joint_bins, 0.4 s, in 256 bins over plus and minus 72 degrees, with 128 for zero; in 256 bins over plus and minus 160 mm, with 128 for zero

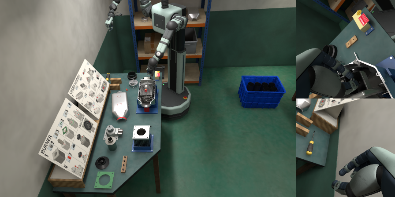R joints 167 10 -31 121 -26 -14 -36, 456 -330 1159, 0 -1 -100, 96 26 0, 5, tips 13 26 104, 13 52 106, 5 37 62, -8 34 55. L joints 115 26 3 72 -15 -57 -128, 526 300 959, 18 10 -98, 44 88 17, 0, tips 13 -29 104, 13 -47 105, 5 -37 59, -8 -34 53. Torso joints 822. Base. Camera 1446 1407 2060, -45 -58 -68, -74 66 -7

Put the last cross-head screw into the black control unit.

128 128 128 128 128 128 128 16 128 128 128 128 128 128 128 128 128 128 128 128 128 128 128 128 128 128 128 0 128 128 128 128 128 128 128 128 128 128 128 128 128 128 128 128
